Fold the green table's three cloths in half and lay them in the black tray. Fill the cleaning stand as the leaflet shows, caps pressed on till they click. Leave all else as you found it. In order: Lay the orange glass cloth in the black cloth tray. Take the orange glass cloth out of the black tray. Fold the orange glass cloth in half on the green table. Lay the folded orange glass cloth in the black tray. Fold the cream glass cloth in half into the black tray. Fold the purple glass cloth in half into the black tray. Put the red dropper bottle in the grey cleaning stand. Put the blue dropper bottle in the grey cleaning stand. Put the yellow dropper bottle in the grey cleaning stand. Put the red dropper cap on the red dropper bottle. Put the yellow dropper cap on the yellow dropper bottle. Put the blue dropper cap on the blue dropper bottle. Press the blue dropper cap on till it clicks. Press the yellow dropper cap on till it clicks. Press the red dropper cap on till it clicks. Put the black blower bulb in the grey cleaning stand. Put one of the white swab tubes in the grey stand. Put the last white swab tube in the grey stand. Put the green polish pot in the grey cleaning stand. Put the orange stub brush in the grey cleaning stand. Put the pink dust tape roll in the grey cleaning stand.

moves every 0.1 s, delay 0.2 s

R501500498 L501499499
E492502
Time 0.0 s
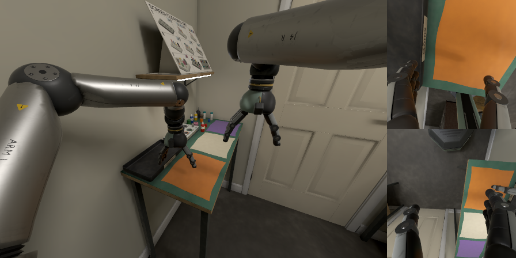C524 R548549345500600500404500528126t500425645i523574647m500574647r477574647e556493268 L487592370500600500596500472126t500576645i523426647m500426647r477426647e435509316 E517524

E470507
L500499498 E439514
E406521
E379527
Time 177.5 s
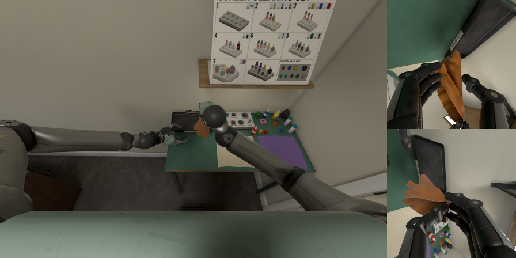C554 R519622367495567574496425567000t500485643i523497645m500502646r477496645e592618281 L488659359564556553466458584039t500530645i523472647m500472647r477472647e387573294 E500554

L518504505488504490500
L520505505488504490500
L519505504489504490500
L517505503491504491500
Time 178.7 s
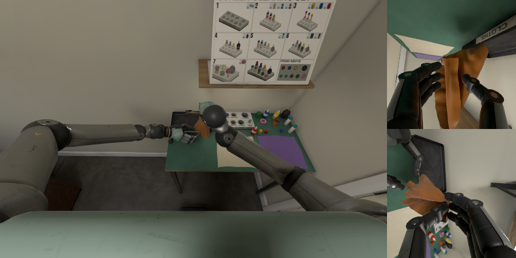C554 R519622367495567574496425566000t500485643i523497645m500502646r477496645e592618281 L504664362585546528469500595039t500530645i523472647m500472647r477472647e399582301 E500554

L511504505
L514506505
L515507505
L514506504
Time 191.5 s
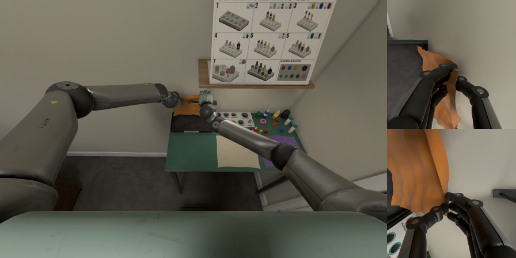C554 R520638413500538593500407538000t500486643i523497645m500502646r477496645e585607296 L477647414500567574500426567000t500507646i523502645m500492649r477502645e422563317 E500554

hold
hold
hold
hold
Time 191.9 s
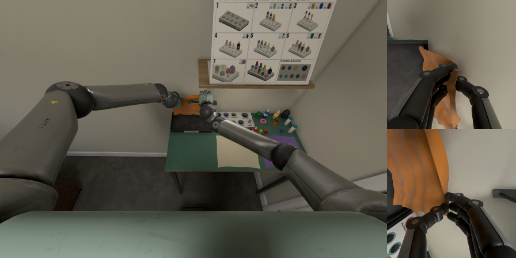C554 R520638413500538593500407538000t500486643i523497645m500502646r477496645e585607296 L477647414500567574500426567000t500507646i523502645m500492649r477502645e422563317 E500554

R502503499 L502503498
R503507499499500500500 L503508498
R504510497498500500500 L504511497
R504511495498500500500 L504511495
R504511489497500500500 L503510489499500500500
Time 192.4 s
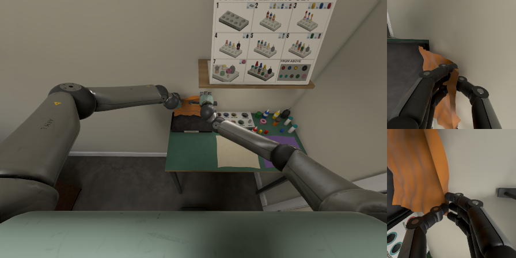C554 R521640413500539592500408539000t500486643i523497645m500502646r477496645e585608296 L478650414500567574500426567000t500507646i523502645m500492649r477502645e423564317 E500554

R503508484496500500500 L503508484498500500500e502502500
R502506482496500500500 L503507482
R502507483496500500500 L503507483498500500500
R502507484495500500500 L501508484497500500500
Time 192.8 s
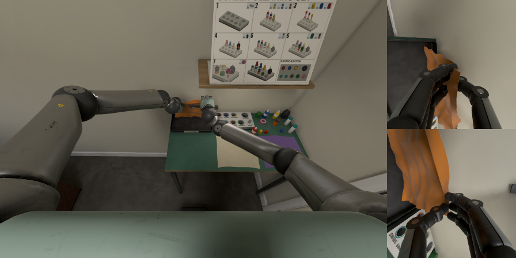C554 R523645408500543590500410543000t500486643i523497645m500502646r477496645e587610293 L479654409500568573500427568000t500507646i523502645m500492649r477502645e423566317 E500554

R501507485495500500500 L500507485498500500500
R500509485495500500500 L500509485498500500500
R500509486495500500500 L500510486498500500500
R500510487495500500500 L500511486498500500500
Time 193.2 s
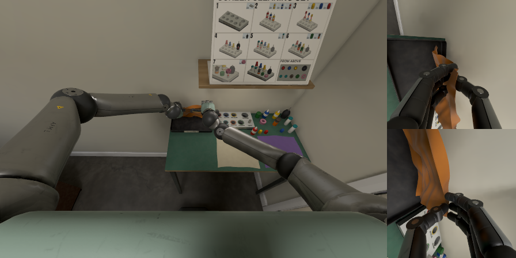C554 R523649401500550587500413550000t500486643i523497645m500502646r477496645e589612290 L480658402500570571500429570000t500507646i523502645m500492649r477502645e421567316 E500554

R500511488495500500500 L500511487498500500500
R500512488495500500500 L500512488498500500500
R499513488494500500500e499504496 L499513488498500500500
R499512488494500500500 L499513488498500500500
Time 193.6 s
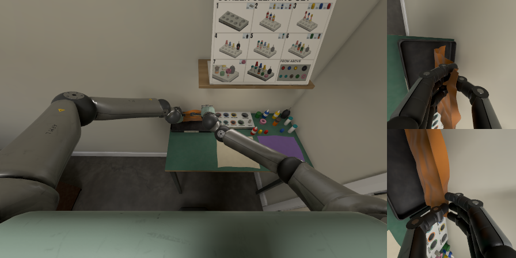C554 R524654396500557582500418557000t500486643i523497645m500502646r477496645e590614287 L480664397501573569500431573000t500507646i523502645m500492649r477502645e421569316 E500554

R500512489494500500500 L499513489498500500500
R499514491494500500500 L500513490498500500500
R499514493494500500500 L500514491498500500500
R499513494495500500500 L499513494
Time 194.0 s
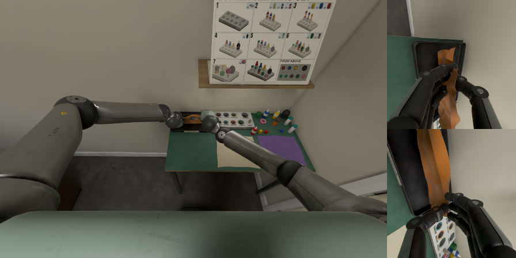C554 R523661391500564577500423564000t500486643i523497645m500502646r477496645e590616285 L479670392500575566500434575000t500507646i523502645m500492649r477502645e420572315 E500554

R500512495495500500500 L499513496499500500500
R500509496496500500500 L500510497
R500506497 L500505497499500500500
R500503498499500500500 L499502498
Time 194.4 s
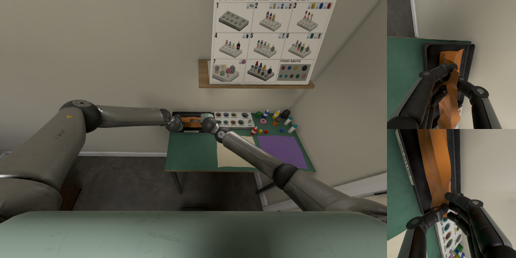C554 R523667389500570572500428570000t500486643i523497645m500501646r477496645e587618283 L479676390500576565500435576000t500507646i523502645m500492649r477502645e422575314 E500554

hold
L500499499
hold
hold
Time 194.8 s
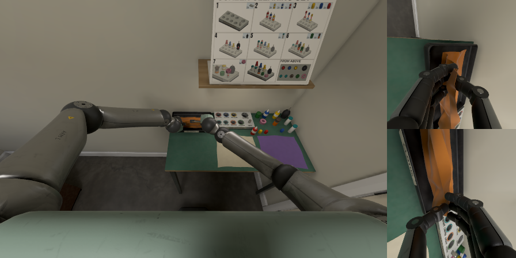C554 R523668389500571571500429571000t500486643i523497645m500501646r477496645e586619282 L479678390500577564500436577000t500507646i523502645m500492649r477502645e422576314 E500554

hold
hold
R500498500
hold
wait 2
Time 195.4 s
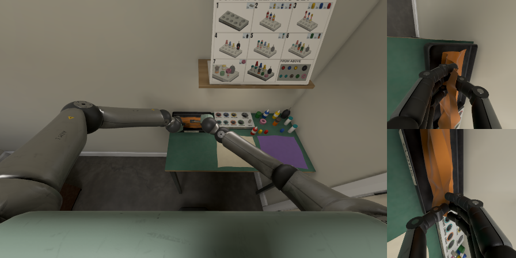C554 R523668389500571571500429571000t500486643i523497645m500501646r477496645e586619282 L479677390500577564500436577000t500507646i523502645m500492649r477502645e422576314 E500554

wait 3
R500504499499500500500 L500502499
R500508499497500500500 L500504499499500500500
R500511500496500500500 L500507499498500500500
R500513502495500500500 L500508500497500500500
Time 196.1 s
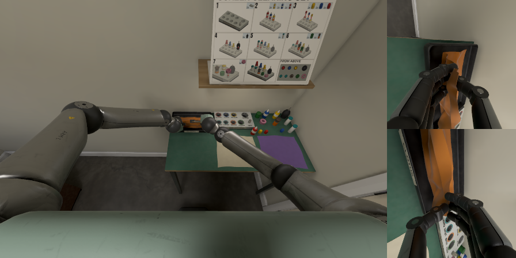C554 R523670389500572570500430572000t500486643i523497645m500501646r477496645e585619282 L479678390500577564500436577000t500507646i523502645m500492649r477502645e422577314 E500554

R500514506495500500500 L500508501497500500500
R500513509495500500500 L500506503497500500500
R499511511495500500500 L499506506497500501500
R499510512495500500500 L499505508497500501500
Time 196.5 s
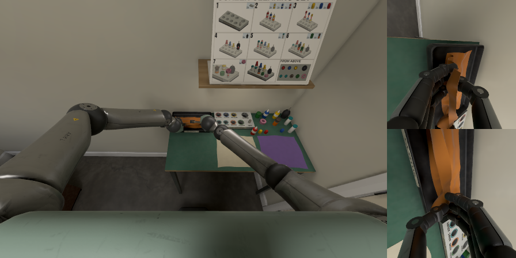C554 R523676391500577564500436577000t500486643i523497645m500501646r477496645e581620283 L479682390500580561500439580000t500507646i523502645m500492649r477502645e424578314 E500554

R500509514495500500500 L499504509497500500500
R500508514495500500500 L498503509497500500500
R500507514495500500500 L499502508497500500500
R500506514496500501500 L499501509497500500500
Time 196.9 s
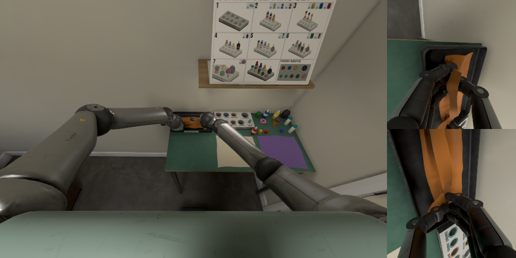C554 R523681397500582558500442582000t500486643i523497645m500501646r477496645e573618288 L479685394500582557500443582000t500507646i523502645m500492649r477502645e429580314 E500554

R500505515497501501500 L499500510497500500500
R501505515497500500500 L499500509497500500500
R501503514498500500500 L499500508498500500500
R501502511498500500500t500502500 L500499506498500500500
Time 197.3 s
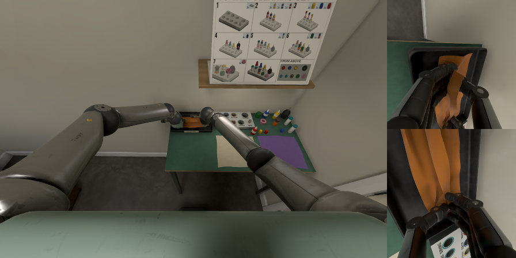C554 R522684404500585553500447585000t500486643i523497645m500501646r477496645e565613294 L478686399500585552500448585000t500507646i523502645m500492649r477502645e434581315 E500554

R500501508 L500498504
R501499505 L500498503
R501498501m500497499
R501498499
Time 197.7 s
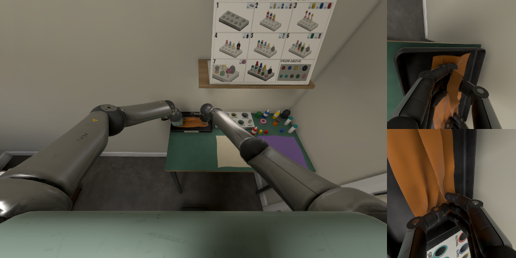C554 R522686409500586550500450586000t500486643i523497645m500501646r477496645e558605301 L478686402500586550500450586000t500507646i523502645m500492649r477502645e438581315 E500554

R500498498500500500500 L500499499
hold
hold
Rt500503500
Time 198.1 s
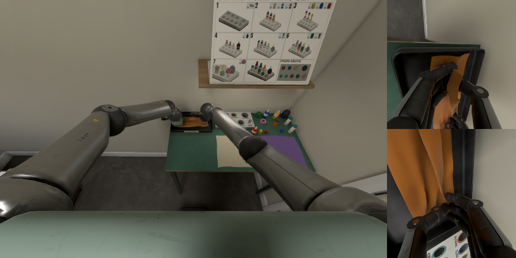C554 R522686410500586550500450586000t500486643i523497645m500501646r477496645e556604302 L478686402500586550500450586000t500507646i523502645m500492649r477502645e439581315 E500554

hold
Rt500503499
Rm500496499
R501498497
Rm500495498
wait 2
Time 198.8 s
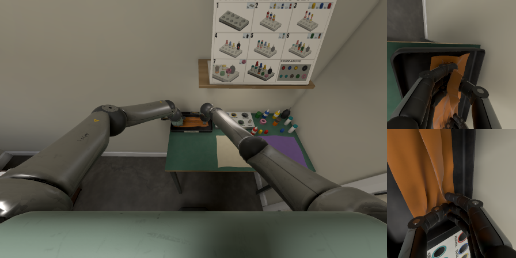C554 R523686409500587550500450587000t500487643i523497645m500501647r477496645e557605302 L478686402500586550500450586000t500507646i523502645m500492649r477502645e439581315 E500554

R500495495 L500497496
R500492491501500500500 L500495493
R501490487502500500500 L501494490501500500500
R500487485503500500500 L501494489502500500500
R500487483503500500500 L501494488502500500500
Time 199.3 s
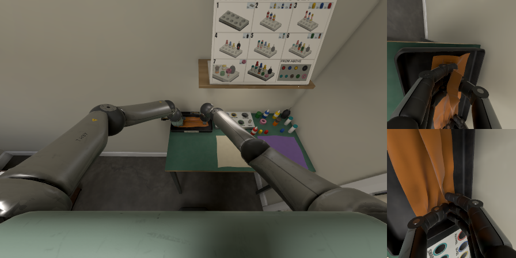C554 R523684408500586551500449586000t500487643i523497645m500501647r477496645e560607299 L478685401500586550500450586000t500507646i523502645m500492649r477502645e437581315 E500554

R500488484503500500500e516509489 L501494488502500500500e492495501
R500488484503500500500 L501494488502500500500
R500489484503500500500i500504500m500499498r500504500 L500494488502500500500
R500488483503500500500t500501500i500505501m500500499r500505500 L501494487502500500500
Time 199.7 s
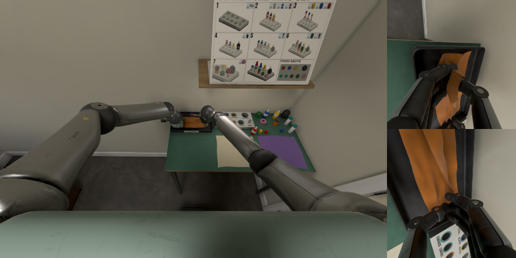C554 R522679402500584555500445584000t500487643i523497645m500501647r477496645e568614293 L479683397500585553500447585000t500507646i523502645m500492649r477502645e432579316 E500554

R501488483503500500500t500498501i500505501m500501499r500506501 L500494488502500500500
R501489483503500500500 L500494488502500500500
R500490483503500500500t500499500m500499499r500501500 L500494487503500500500
R500492483503500500500t500504498i500499499m500497498r500498499 L501495488503500500500
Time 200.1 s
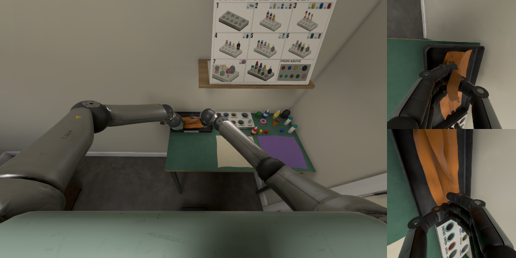C554 R523674395500581558500442581000t500487643i523500645m500502646r477500645e575618287 L479681392500583556500444583000t500507646i523502645m500492649r477502645e427577315 E500554

R500494482503500500500m500498499r500498499 L500497488502500500500
R500497483503500500500t500500501i500503501m500502501r500503501 L500498488
R500498484t500501502 L500499489501500500500
R500499488502500500500 L500499492
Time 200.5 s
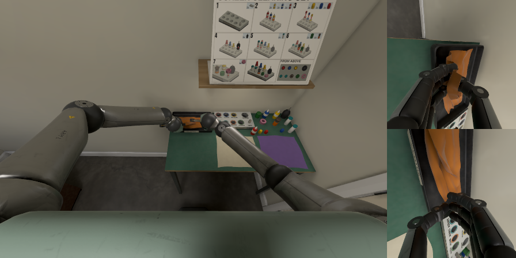C554 R523671388500578562500438578000t500487643i523501645m500502646r477501645e581620282 L479679387500581559500441581000t500507646i523502645m500492649r477502645e423576314 E500554

R500499492t500503501 L500499494501500500500
R500499496t500504500 L500499497
Rt500505500
Rt500505500
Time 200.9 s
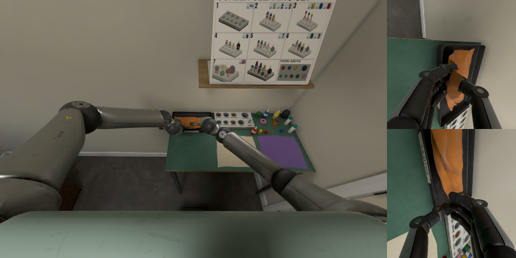C554 R523671383500577564500436577000t500488645i523504646m500504647r477504646e585621279 L479679384500580560500440580000t500507646i523502645m500492649r477502645e421576314 E500554

Rt500501499i500499500m500498499
Rt500503498i500498499m500497498r500498499
R500499498t500503498
Rm500497499r500498500
hold
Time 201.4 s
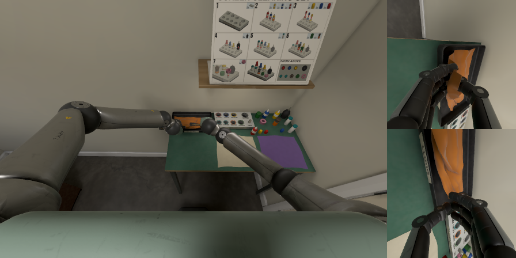C554 R523671382500577564500436577000t500490645i523504646m500505647r477504646e586621279 L479679384500580560500440580000t500507646i523502645m500492649r477502645e421576314 E500554

hold
R500499502500499500500 L500501500500501500500
R500500507499498500500 L500504502499502500500
R500501511498498500500 L500506505499502500500
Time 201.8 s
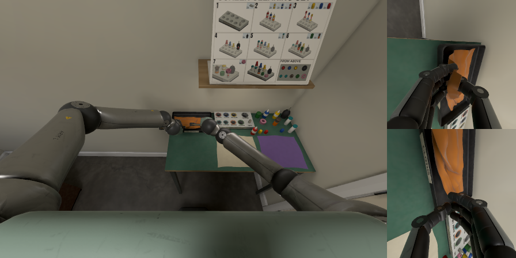C554 R523671382500577564500436577000t500491644i523502646m500506647r477502646e586621279 L479679384500580560500440580000t500507646i523502645m500492649r477502645e421576314 E500554

R500501515497497500500 L499506508499503500500
R500501517497496500500 L499506509498504500500
R500502516497496500500 L498504510498504500500
R500503515497496499500 L498504510497503500500
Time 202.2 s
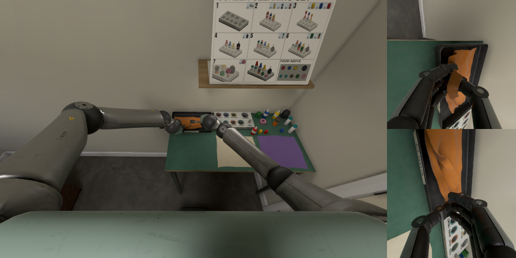C554 R523671388497579561497439579000t500491644i523502646m500506647r477502646e582621281 L479682387503581558504442581000t500507646i523502645m500492649r477502645e422577314 E500554

R499502515497496499500 L498505511497503500500
R498503516497497500500 L498506512498503501500
R498504516498497500500 L498504512498503501500
R498504515498497500500 L499502511497503500500
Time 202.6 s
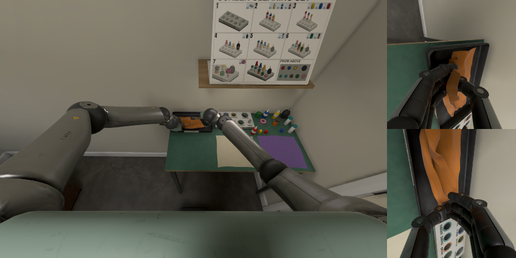C554 R522673396494582557491442581000t500491644i523502646m500506647r477502646e576619286 L478684392505584555508445583000t500507646i523502645m500492649r477502645e425577315 E500554

R499503514499497500500 L498501510498503500500
R498503514499497500500 L499501511498503500500
R499505514498497500500 L499502511499502500500
R498505514499497500500 L499502511499502501500
